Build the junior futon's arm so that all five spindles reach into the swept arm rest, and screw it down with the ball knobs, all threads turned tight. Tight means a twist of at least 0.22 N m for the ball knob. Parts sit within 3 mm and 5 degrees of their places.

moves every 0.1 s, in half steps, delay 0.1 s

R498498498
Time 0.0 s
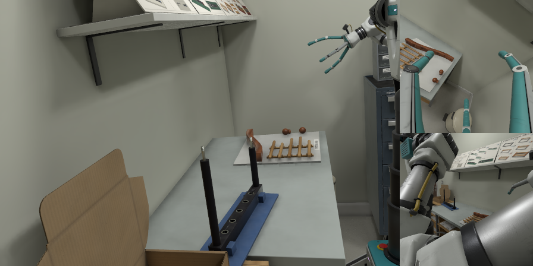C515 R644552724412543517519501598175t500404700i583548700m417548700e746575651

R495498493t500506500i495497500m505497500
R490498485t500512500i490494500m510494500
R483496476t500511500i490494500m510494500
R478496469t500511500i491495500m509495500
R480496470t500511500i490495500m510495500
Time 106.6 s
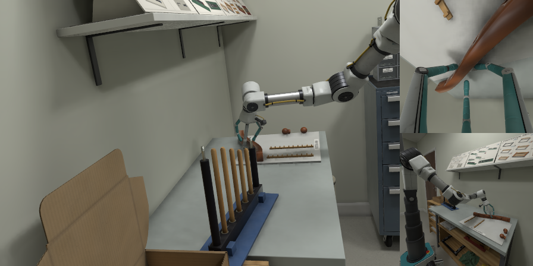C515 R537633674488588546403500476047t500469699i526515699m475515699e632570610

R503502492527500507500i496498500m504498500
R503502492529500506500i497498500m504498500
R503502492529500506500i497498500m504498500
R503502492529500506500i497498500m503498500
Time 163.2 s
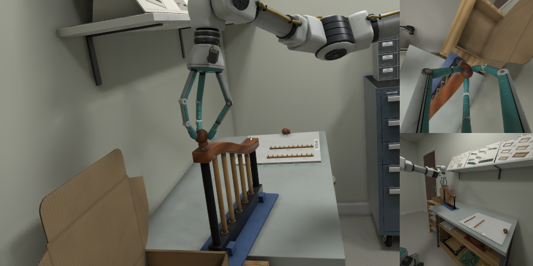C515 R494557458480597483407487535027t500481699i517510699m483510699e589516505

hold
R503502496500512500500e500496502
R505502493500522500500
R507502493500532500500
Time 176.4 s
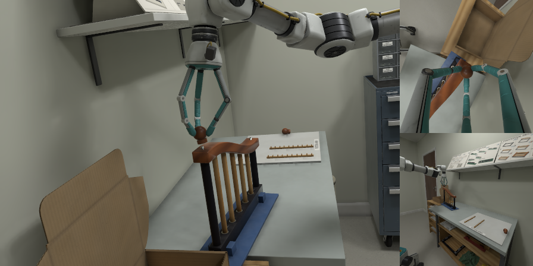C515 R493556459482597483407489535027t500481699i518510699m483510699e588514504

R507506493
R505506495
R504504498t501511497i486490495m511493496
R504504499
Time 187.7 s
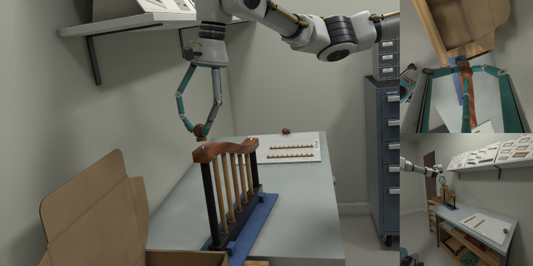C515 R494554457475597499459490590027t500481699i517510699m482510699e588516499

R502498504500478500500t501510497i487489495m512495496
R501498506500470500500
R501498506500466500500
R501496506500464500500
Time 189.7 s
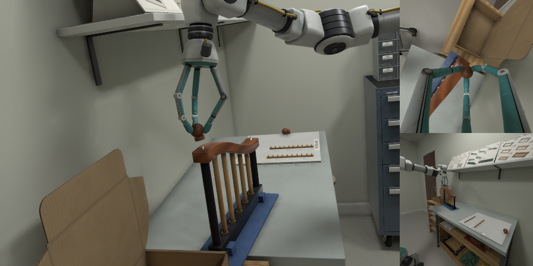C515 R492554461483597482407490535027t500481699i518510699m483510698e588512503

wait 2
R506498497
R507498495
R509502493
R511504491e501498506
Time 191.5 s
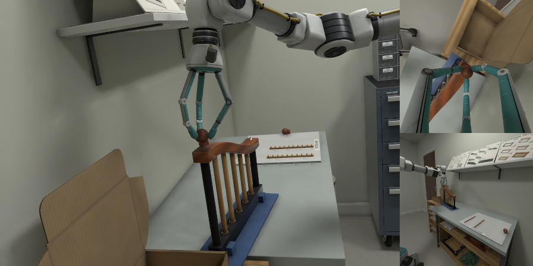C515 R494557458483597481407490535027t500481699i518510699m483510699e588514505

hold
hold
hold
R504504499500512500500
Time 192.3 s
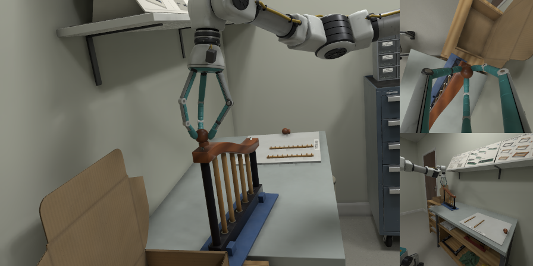C515 R494557458481597483410490543027t500481699i518509699m483510699e589515506

R501504496500536498500
R501504494500536498500
R503504494500536500500
R505504491500536500500
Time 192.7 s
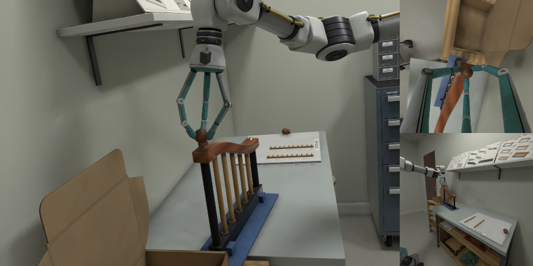C515 R494558458478597487420490559027t500481699i518510698m483510699e589517505

R507504491500536500500
R507504491500538500500
R507504493500538500500
R507504495500536500500
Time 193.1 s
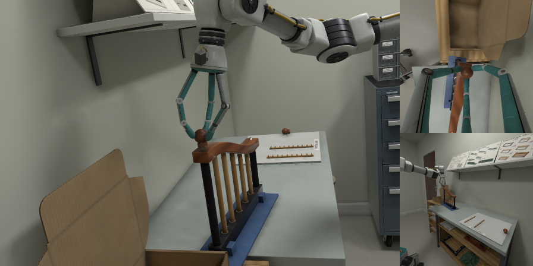C515 R494558457476597491433490574027t500481699i518510698m483510699e589518504

R508504497500536498500
R506504497500536498500
R503502496500534498500t501510497i484492495m510491496e498496484
R501496496500526500500
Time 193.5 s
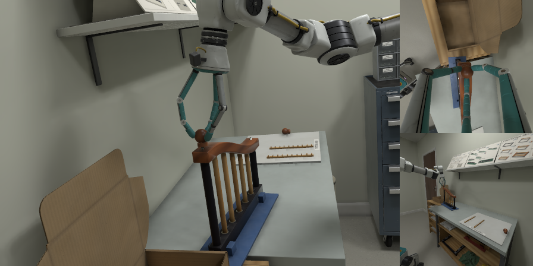C515 R494558457474597496449490585027t500481699i519510698m484511699e589519502

R502490498
R504490498
hold
hold
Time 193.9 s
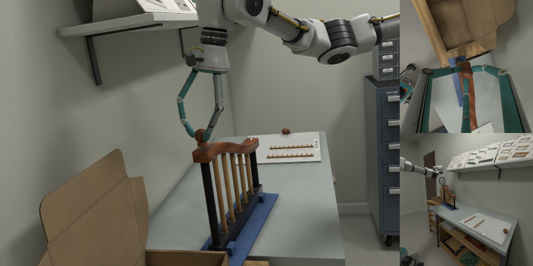C515 R494557457474597499459490590026t500481699i517511698m482509699e588518501

Rt501510497i485490495m512494496
hold
Rt501510497i486490495
hold
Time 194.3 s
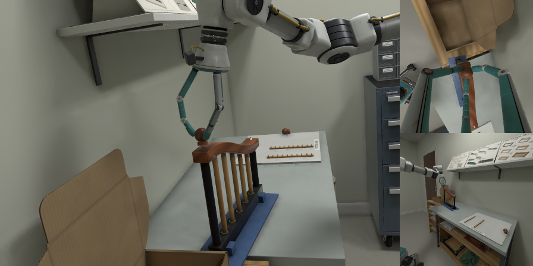C515 R494557457474597499459490591026t500481699i517511698m482509699e588518501

hold
R504494499
R504492499
R504486499t501510497i487490495m512494496
R504484498
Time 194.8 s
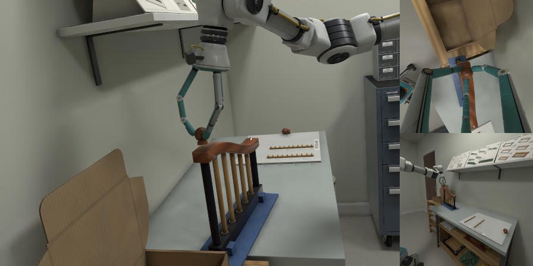C515 R494556457474597499459490591027t500481699i517510698m482509699e588518501

R504484498
hold
hold
hold
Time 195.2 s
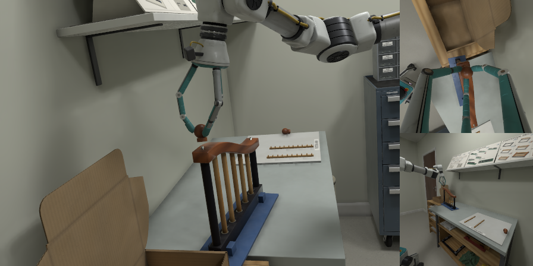C515 R494554457474597499459490591027t500481699i517510698m483510699e588517500

hold
R502496500500490500500
R500498502500478500500
R501498506500470500500
R501498508500466500500
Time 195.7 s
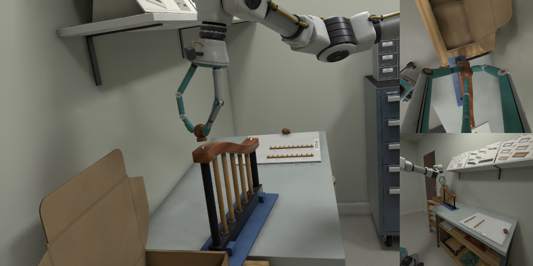C515 R494554458475597497453490588027t500481699i517510698m483510699e588517501

R501498506500464500500
R501496506500464500500
R499496506500464500500
R501496506500464500500
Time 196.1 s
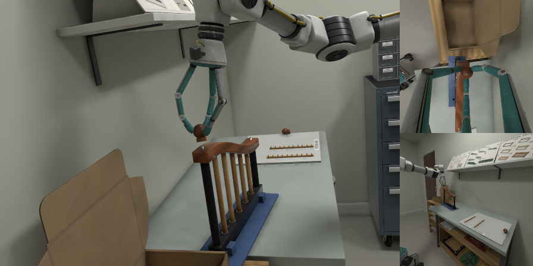C515 R493555458476597492437490577027t500481699i517510698m483510699e588516503

R499498506500464500500
R501498506500464500500
R499498506500464500500t501510497i487489495m512495496
R501496504500464502500
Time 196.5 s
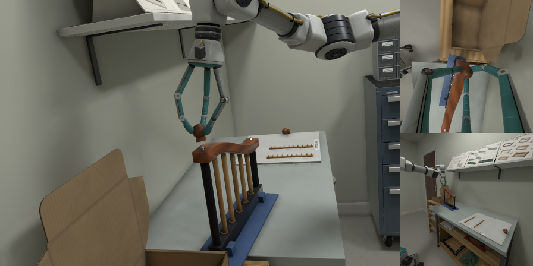C515 R493555460478597488423490563027t500481699i517510698m483510699e588515504

R499496504500464502500
R499496506500464502500
R499498506500464500500
R501498504500466500500
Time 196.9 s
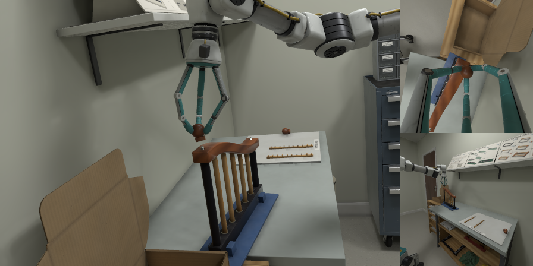C515 R492555460480597483412490547027t500481699i518510699m483510699e588514505

R500498502500476500500
hold
hold
Rt501510497i486491495m511493496
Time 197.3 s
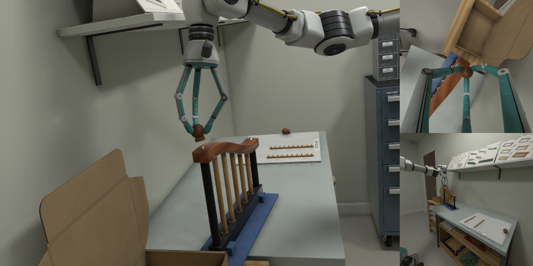C515 R492555461483597481407490535027t500481699i518510699m483510699e588512504

hold
hold
R506498497
R507498495
R509500493
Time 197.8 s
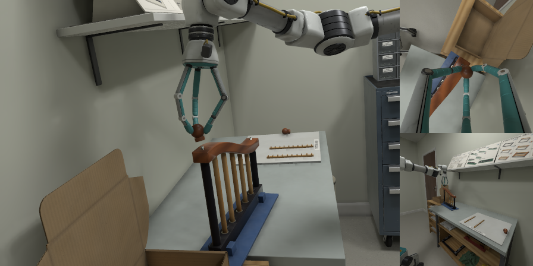C515 R492555461483597481407490535027t500481699i518510699m483510699e588512504

R511502491e498500500
R511504489e501498504
R512506486e498500502
R511504489
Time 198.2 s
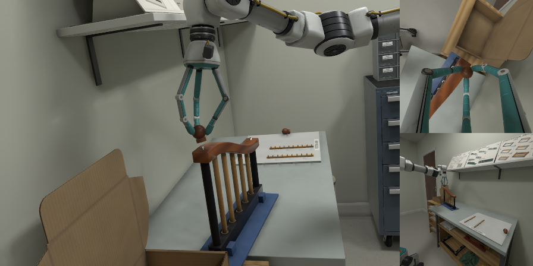C515 R493556460483597481407490535027t500481699i518510699m483510699e588513504

R511506489
R507506493
R507506495
R506506497
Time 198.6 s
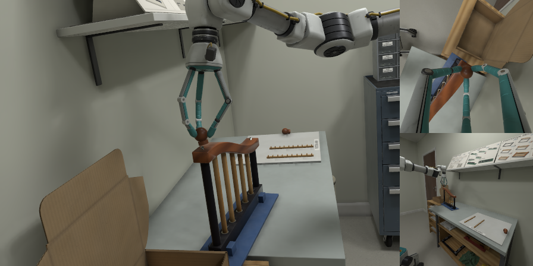C515 R494557458482597481407490535027t500481699i518510699m483510699e588514505

R504504498
R504504498
hold
hold
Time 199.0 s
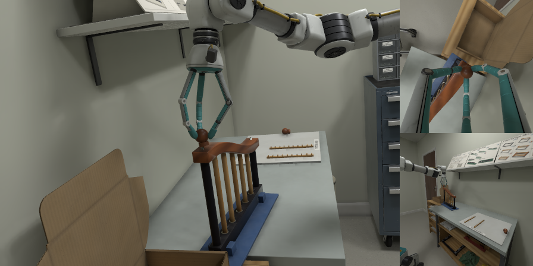C515 R494557458482597481407490535027t500481699i518510699m483510699e589514505

hold
R502504500502510500500
R502504498502520500500
R501504496502530500500
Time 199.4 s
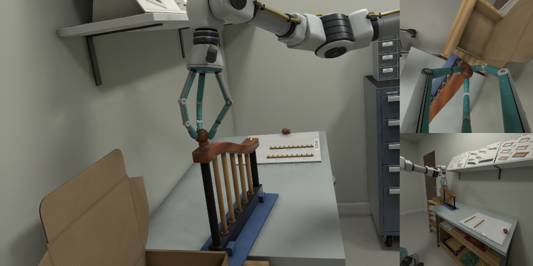C515 R494558458482597482408490537027t500481699i518510699m483510698e589515505

R503504494500534500500
R503504494500536500500
R507504493500536500500
R509504493500536500500
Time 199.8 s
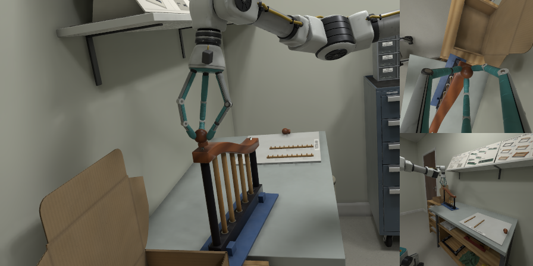C515 R493558458479597485416490553027t500481699i518510699m483510698e589516505

R509504493500536500500
R509502495500536500500
R510502497500536498500
R508502499500536498500
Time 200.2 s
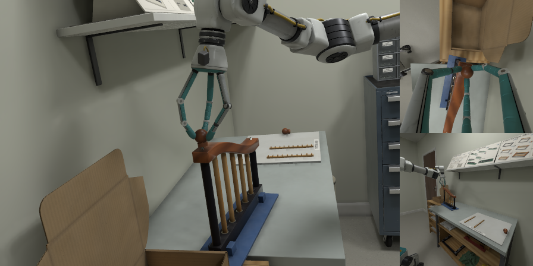C515 R494558458476596490428489568027t500481699i519509699m484511698e589518505

R506502499500538498500
R504502498500538500500
R501502496500536500500t501510497i485492495m510492496
R501502494500536500500
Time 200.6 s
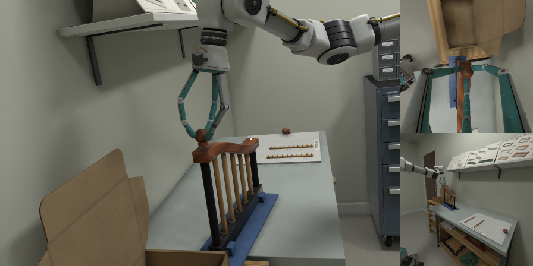C515 R494558458475597494443490581027t500481699i519509699m484510698e589519504

R503502494500534500500
R503496494500526500500
R503490496e495488491
hold
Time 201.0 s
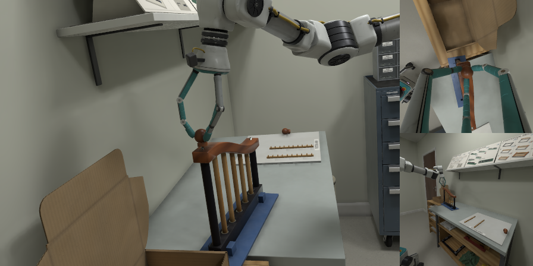C515 R494558458474597499457490590027t500481699i518510699m483510698e588519501

R504490498t501510497i484491495m511492496
hold
hold
Rt501510497i486491495
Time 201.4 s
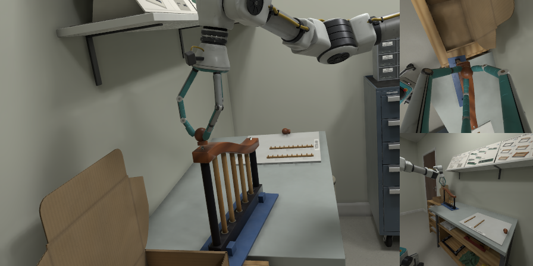C515 R494557458474597499459490590026t500481699i517510699m483509698e588518501

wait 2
R504494498
R504492498
R504486498t501510497i486490495m512494496
R504484498
R504484499
